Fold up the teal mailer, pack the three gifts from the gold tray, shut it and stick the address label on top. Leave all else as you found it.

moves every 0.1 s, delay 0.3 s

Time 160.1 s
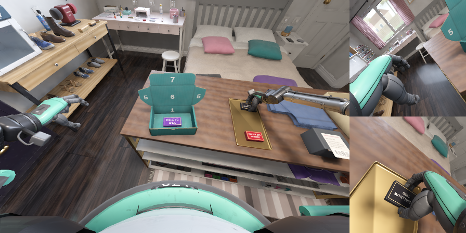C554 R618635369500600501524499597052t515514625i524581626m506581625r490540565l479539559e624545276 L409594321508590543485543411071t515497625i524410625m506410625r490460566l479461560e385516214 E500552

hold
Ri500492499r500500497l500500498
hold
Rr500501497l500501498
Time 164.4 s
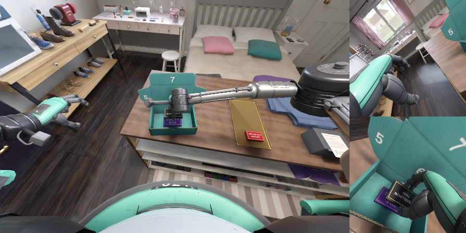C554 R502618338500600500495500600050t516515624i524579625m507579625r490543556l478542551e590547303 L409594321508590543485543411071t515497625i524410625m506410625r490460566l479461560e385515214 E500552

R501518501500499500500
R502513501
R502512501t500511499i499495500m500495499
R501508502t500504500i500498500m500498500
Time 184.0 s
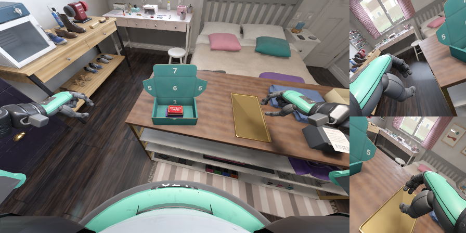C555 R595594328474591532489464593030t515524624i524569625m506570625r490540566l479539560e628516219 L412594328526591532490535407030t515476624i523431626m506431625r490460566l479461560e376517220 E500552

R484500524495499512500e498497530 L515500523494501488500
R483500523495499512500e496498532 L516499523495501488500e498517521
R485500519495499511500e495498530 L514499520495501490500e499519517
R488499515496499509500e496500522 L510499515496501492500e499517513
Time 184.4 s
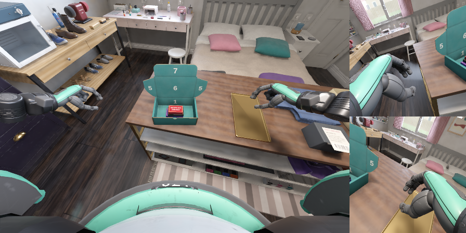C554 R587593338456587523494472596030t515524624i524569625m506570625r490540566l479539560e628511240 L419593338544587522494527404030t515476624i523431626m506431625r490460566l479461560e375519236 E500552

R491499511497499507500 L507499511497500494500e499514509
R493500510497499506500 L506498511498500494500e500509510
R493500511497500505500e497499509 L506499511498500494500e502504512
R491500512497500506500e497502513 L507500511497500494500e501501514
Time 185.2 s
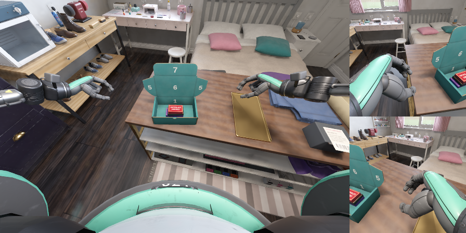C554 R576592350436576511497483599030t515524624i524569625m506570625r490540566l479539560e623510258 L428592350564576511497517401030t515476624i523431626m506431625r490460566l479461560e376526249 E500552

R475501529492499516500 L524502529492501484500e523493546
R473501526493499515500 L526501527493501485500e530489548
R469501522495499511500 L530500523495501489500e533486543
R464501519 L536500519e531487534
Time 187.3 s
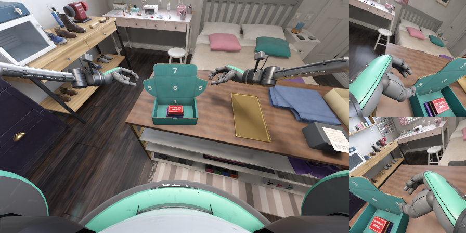C554 R549592370414551497497500600030t515524624i524569625m506570625r490540566l479539560e607516285 L454592371587550497496500400030t515476624i523431626m506431625r490460566l479461560e397519284 E500552

R486504500 L516503500e510495508
R486504500 L517503500500501500500e509497507
R486503500500501501500e495501504 L516502500e508498507
R490502500e495499504 L511502500e507499506
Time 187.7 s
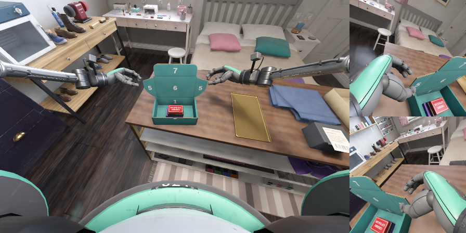C554 R545593370414551497497500600030t515524624i524569625m506570625r490540566l479539560e606517286 L457593371587550497496500400030t515476624i523431626m506431625r490460566l479461560e398519285 E500552

R496501500
hold
Rt500501500m500499500 Lt500499500i500502500m500501500
Rt500505500i500496500m500495500 Lt500495500i500506500m500505500
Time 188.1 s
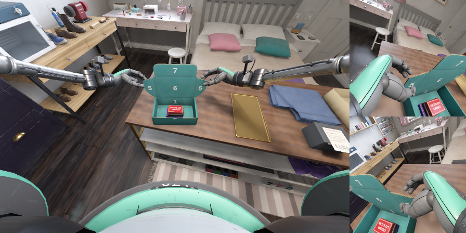C554 R539594370413550498497500600030t515524624i524569625m506570625r490540566l479539560e604518288 L464595371587550496495500400030t515476624i523431626m506431625r490460566l479461560e402518288 E500552

R500499500 Li500506500
Ri500496500m500495500 Li500507500m500505500
Rt500504500i500496500m500495500 Lt500496501i500507500m500505500
Ri500496500m500495500 Lt500497501i500507500m500505500
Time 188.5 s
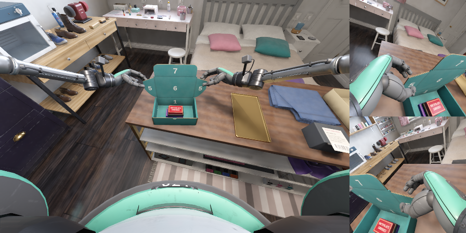C554 R539595370413550498498500600026t515527624i524567625m506567625r490540566l479539560e604518288 L464595371587550496496500400025t515473624i523434626m506433625r490460566l479461560e402518288 E500552

Rt500503500i500496500m500495500 Lt500496500i500507499m500505500
Rt500503500i500496500m500495500 Lt500494500i500507500m500505500
Rt500504500i500496500m500495500 Lt500493500i500507500m500505500
Ri500496500m500495500 Lt500494500i500503500m500506500
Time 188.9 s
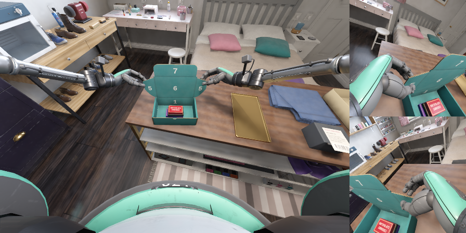C554 R539594370413550498498500600017t515531624i524563625m506562625r490540566l479539560e604518288 L464595371587550496496500400015t515470625i523441626m506438626r490460566l479461560e402518288 E500552

Rt500504500i500496500m500495500 Lt500494500i500500499m500506500
Rt500504500i500495500m500495500 Lt500497499i500502499m500501499
Rt500504500i500495500 Lt500491497i499508498m500502498r500500499l500500499
Rt500499500i500495500m500499499 Lt501486494i497512496m499505496r500500497l501500497
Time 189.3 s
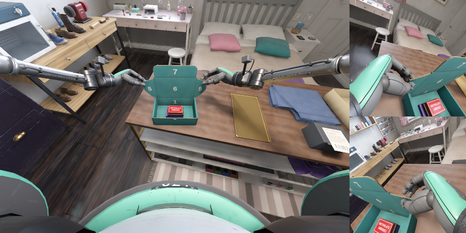C554 R539594370413550498498500600007t515535624i524558625m506555626r490540566l479539560e604518288 L464594371587550496496500400002t515463625i524447626m506446626r490460566l479461560e402518288 E500552

Rt500504498i500499499m500497498 Lt502482493i496513495m499507496
Rt501511496i499497498m500494497r500500498l500500498 Lr500500497
Rt501518494i498495497m499492496r500500497l501500497 Lr500500497l501500497
Rm499492496 Lm500505498r500500497
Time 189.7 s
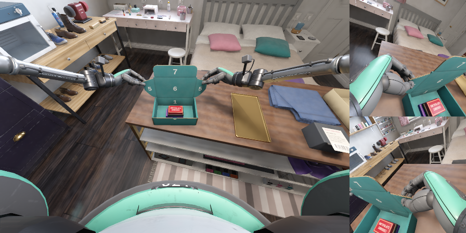C554 R539594370413550498497500600002t515536625i524552626m506552626r490540566l479539560e604518288 L464595371587550496496500400000t515461624i524448626m506447624r490460565l479461558e402518288 E500552

Rr500500497l501501497 Lr500500497
Ri499494498m500491496r500500497 Lr500500497l500500498
Rl500500498
Rm499491495r500500497l500500498 Lr500499497l500499498
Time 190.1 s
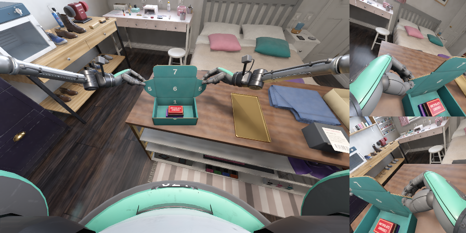C554 R539594370413550498497500600000t515539624i523552624m506552625r490540563l479539557e604518288 L464594371587550496496500400000t515461624i523448626m506448624r491460561l479461555e402518288 E500552

hold
Rr500501497l500501498
Lr499499499l500499499
hold
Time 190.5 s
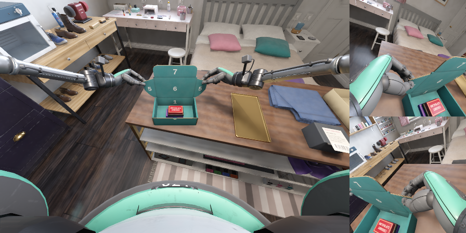C554 R539594370413550498497500600000t515538624i523552625m507552626r490540560l479540555e604518288 L464594371587550496496500400000t515461624i523448626m506448624r491460559l479461553e402518288 E500552

Rr499501498l500501498
Lr500499499l500499499
hold
Rt501514495i499496498m500492496r500501500 Lt502484494i498511496m500504498
Rt501506498i499498499m500496498 Lt501493497i499505498m500502499
Rt500499500i500501500m500501500r500500501 Lt500501500i499500500m500499500r500501501l500501501
Ri500501500r500499500 Lt500501500i499499500
Rt500498500i500502500m500502500 Lt500501500i500498500m500498500
Rt500498500i500502500m500502500 Lt500502500i500498500m500498500
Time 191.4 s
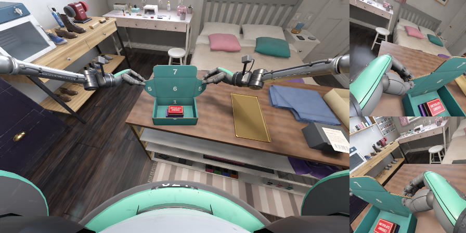C554 R539594370413550498497500600001t515537624i523553625m505553626r490542557l478541551e604518288 L464594371587550496496500400001t515463624i523448626m506447624r490459557l478459551e402518288 E500552

Rt500496500i500504500m499504500 Lt500504500i500494500m500496500
Rt500491500i501511501m500512500r500499504l501498502 Lt500509500i500488500m500490501r500500502l501501503
Rt500491500i501512501m500512500l501498505 Lt500510500i500486500m500488501r500499505l500501503
Rt500494500m501509500r500499507l500499504 Lt500507500i500491499r500500505
Rm501504500l500499503 Ll501502503
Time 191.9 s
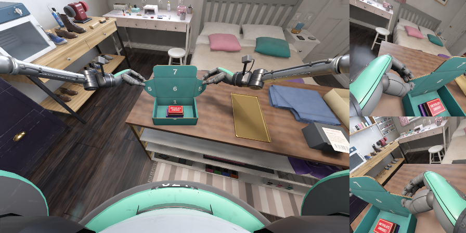C554 R539594370413550498498500600007t515534624i523556625m505556626r490541556l478541551e604518288 L464595371587550496496500400007t515466625i523444626m506444624r490459557l478459552e402518288 E500552

Rr500500504l500500502 Lr500500502l501501503
Rr500500502 Li501500500r500500502l501501503
Rr500500502l500500502 Lr500500502
Lr500500502
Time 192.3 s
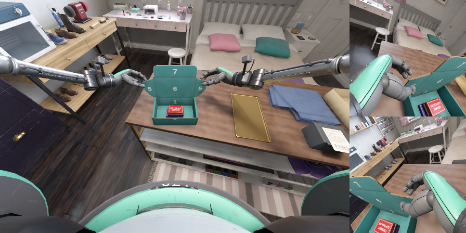C554 R539594370413550498498500600025t515527624i524566626m506567626r490540563l478540555e604518288 L464595371587550496496500400026t515474625i523433625m506433625r490459562l478461555e402518288 E500552

Rl500500502 Ll500499501
R501500500 Lr500501502
R510498500l501500502 L491498501l500499501
R523495499 L478495501l500500501
R531493499 L470493501
R532493499 L470493501
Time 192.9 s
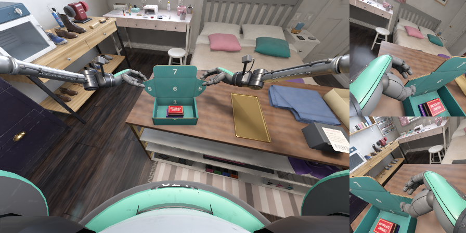C554 R539594370413550498497500600026t515526624i524567626m506567626r490540566l478539559e604518288 L464595371587550496496500400026t515474625i524433625m506433625r490459565l479461559e402518288 E500552

R523495499 L479495501
L492498501
R502500500
hold
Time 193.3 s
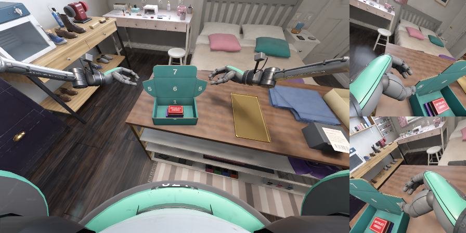C554 R551592370413550498498500600026t515526624i524567626m506567626r490540566l479539560e607515285 L452592371587550496496500400026t515474625i524433625m506433625r490460566l479461560e400516286 E500552

hold
hold
hold
hold
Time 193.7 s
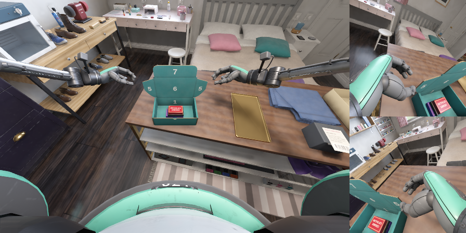C554 R553592370413550498498500600026t515526624i524567626m506567626r490540566l479539560e607515284 L450592372587550496496500400026t515474625i524433625m506433625r490460566l479461560e400516286 E500552

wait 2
L498499500500499500500
L492499499501497501500
L485499497502495502500
L478499496502493503500
L474499494502491504500e478501476
L471499491502489504500
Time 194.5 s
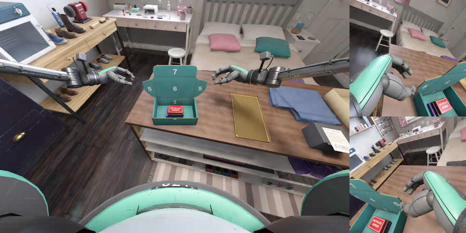C554 R553592370413550498497500600026t515526624i524567626m506567626r490540566l479539560e607515284 L446591371586551501500502400026t515474625i524433625m506433625r490460566l479461560e397515283 E500552

L471499488503489504500
L473500484502489505500
L477500482502489504500
L482499480502489504500
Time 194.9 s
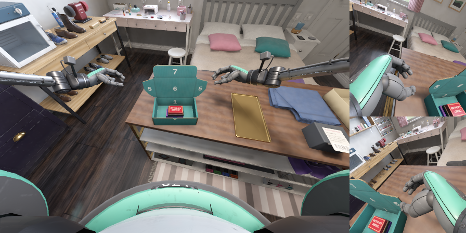C554 R553591370413550498497500600026t515526624i524567626m506567626r490540566l479539560e607515284 L434591368581556516515506401026t515474625i524433625m506433625r490460566l479461560e387516271 E500552

L489499479501490503500
L497497478501492502500
L503496479501494502500
L509494480501496502500
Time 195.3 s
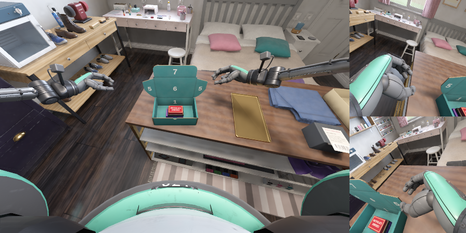C554 R553591370413550498497500600026t515526624i524567626m506567626r490540566l479539560e607515285 L425591360574560530531509405026t515474625i524433625m506433625r490460566l479461560e377524252 E500552

R501500501 L514491482501497501500e499534467
L518489484502498500500e502536470
L519488486502499500500e505534476
L518487488502500501500e507530482
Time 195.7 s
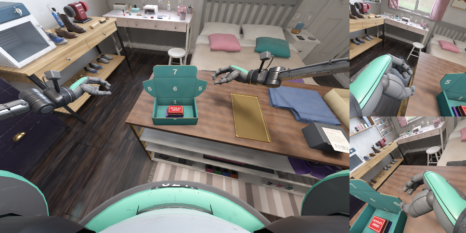C554 R553591370413550498497500600026t515526624i524567626m506567626r490540566l479539560e607515285 L427588351570561537538512408026t515474625i524433625m506433625r490460566l479461560e375539235 E500552

L516488489e508527486
L514490492501501500500e507522490
L511491495502501500500e506516494
L508495496
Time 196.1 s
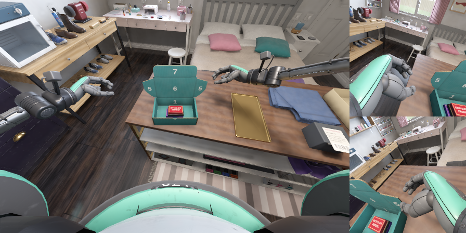C554 R553591370413550498497500600026t515526624i524567626m506567626r490540566l479539560e607515285 L435583345569561539539515409026t515474625i524433625m506433625r490460566l479461560e377553226 E500552

hold
L501499500
hold
hold
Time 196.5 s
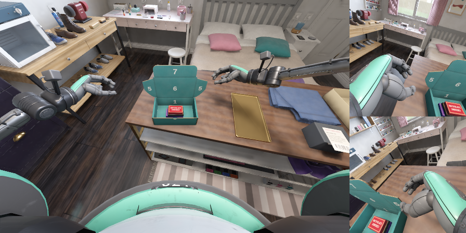C554 R553591370413550498497500600026t515526624i524567626m506567626r490540566l479539560e607515284 L438580343569561540538516409026t515474625i524433625m506433625r490460566l479461560e379558224 E500552

hold
R502500500
R505500500501501499500
R512499499501504498500
R519499497501506497500
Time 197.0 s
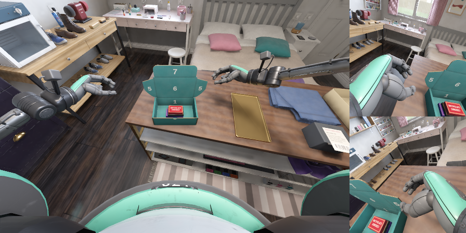C554 R553591370413550498498500600026t515526624i524567626m506567626r490540566l479539560e607515284 L438580344569560540538516409026t515474625i524433625m506433625r490460566l479461560e379557224 E500552

R525499495502508497500
R530498493503509496500e523504474
R532499490503510495500e525505468
R532499487502511495500e525509465
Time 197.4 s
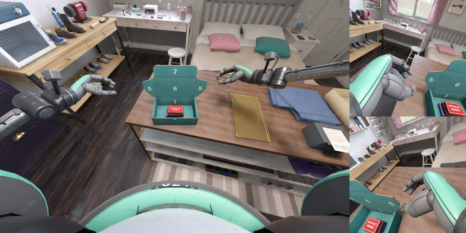C554 R559591369415553504504498600026t515526624i524567626m506567626r490540566l479539560e610514281 L438580344569560540538516409026t515474625i524433625m506433625r490460566l479461560e379557224 E500552

R529500484502512496500
R523499482502511497500
R517500480501510497500
R510500479500508497500
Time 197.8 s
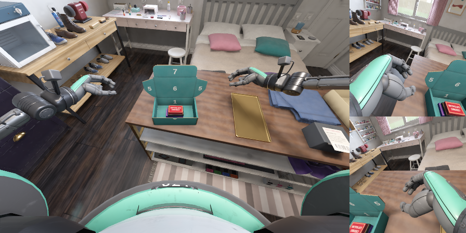C554 R572591365421558520520493598026t515526624i524567626m506567626r490540566l479539560e620516268 L438580344569560540538516409026t515474625i524433625m506433625r490460566l479461560e379557224 E500552

R503498479501507498500
R496496480501505499500
R491495482501504499500
R486493484e498535473
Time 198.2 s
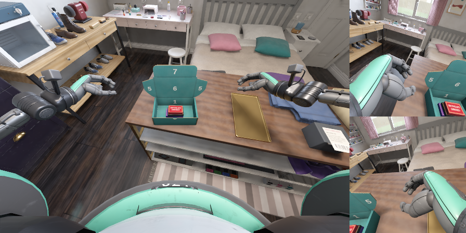C554 R579590357428561532533490594026t515526624i524567626m506567626r490540566l479539560e629526249 L438580344569560540538516409026t515474625i524433625m506433625r490460566l479461560e379557225 E500552

R484491486501501500500e495537476
R483490488502500500500e493533481
R485491489e492528486
R487491492501499500500e492524491
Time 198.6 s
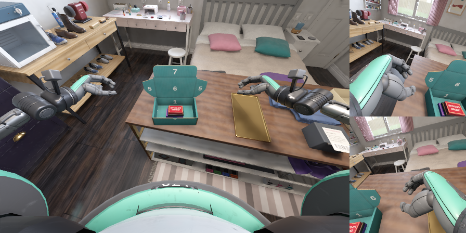C554 R573587348430561537538488592026t515526624i524567626m506567626r490540566l479539560e630546231 L438580344569560540538516409026t515474625i524433625m506433625r490460566l479461560e379557225 E500552

R490492494501499501500e494518493
R493494496e496511496
R497498498501500500500e498504498
Re499501500
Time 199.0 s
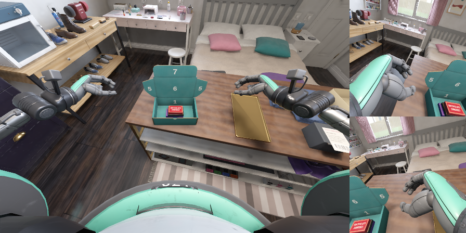C554 R567582344430561538537486592026t515526624i524567626m506567626r490540566l479539560e627557226 L438580344569560540538516409026t515474625i524433625m506433625r490460566l479461560e379557225 E500552

hold
hold
R497502507499497501500t500498500i500503500m500502500 L505503506499503499500t500501500i500498500m500498500
R492504513498494502500 L509505512498506498500
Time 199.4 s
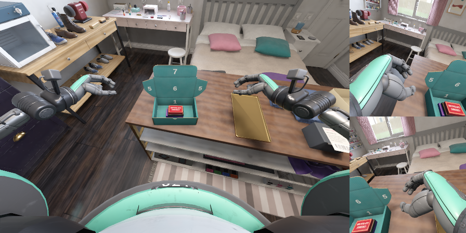C554 R566582344430560539537485591026t515526624i524567626m506567626r490540566l479539560e626558226 L438580344569560540538516409026t515474625i524433625m506433625r490460566l479461560e379557224 E500552

R493505516498494502500 L509506515498506497500
R494506516498494502500e505479525 L509507515498506497500t500501500e494477525
R496506515498494502500e501491522 L507507514498506498500e498487524
R496505515498494502500e497506519 L506506515498506498500e502502521
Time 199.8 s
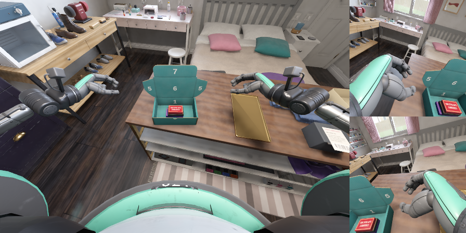C554 R563583348426560532531488594030t515525624i524569626m506569626r490540566l479539560e629551234 L441582347573559534532513406029t515475625i524431625m506431625r490460566l479461560e376550232 E500552

R494506515498494503500e493518518 L508506515498506498500e506517518
R492507516498493503500e490525517 L510506516498507497500e509525517
R490508519497491503500 L512509519497508497500
R487511525496489504500 L515511525496511496500
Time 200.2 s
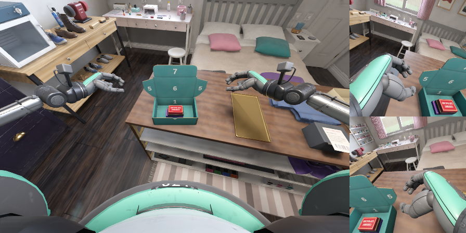C554 R560586354422558524523491597030t515524624i524570626m506569626r490540566l479539560e628552243 L443585354578558525524510403029t515475625i524431625m506431625r490460566l479461560e377550242 E500552

R484513531496487504500 L518513530496514495500
R482514533496486505500 L520514532496515495500
R484511528496487504500 L518512527497512496500
R491506514498493502500 L510506514498506498500
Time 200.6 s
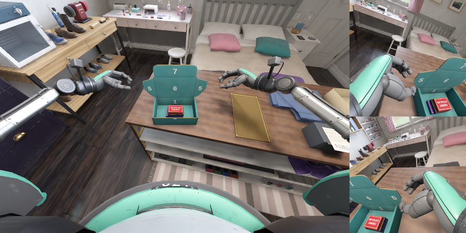C554 R554590364416554507507498600030t515524624i524570626m506569626r490540566l479539560e618568256 L449589363584553509509503400029t515476625i524431625m506431625r490460566l479461560e387567254 E500552

L503501503
hold
R502499499
hold
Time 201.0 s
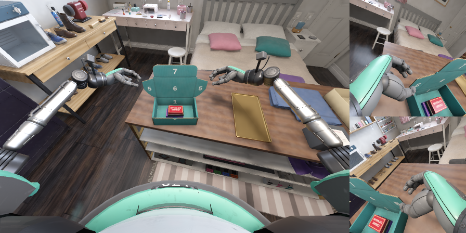C555 R550593370414550495495501600030t515524624i524570626m506569626r490540566l479539560e609573265 L454593369587549497497499400029t515476625i524431625m506431625r490460566l479461560e396573263 E500552

hold
hold
R494501499 L506501500
R488502499 L513502499
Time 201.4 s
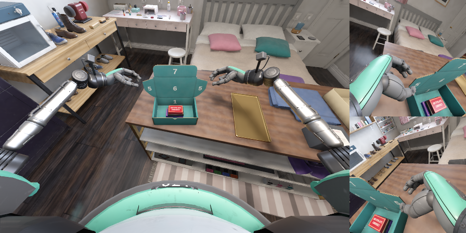C554 R550593371414551495495501600030t515524624i524570626m506569626r490540566l479539560e609573266 L454592370587550498498499400030t515476625i524431625m506431625r490460566l479461560e396573264 E500552

R485503500 L516502499
R485504500 L517503500
R486504500 L517503501
R487503500 L515502500
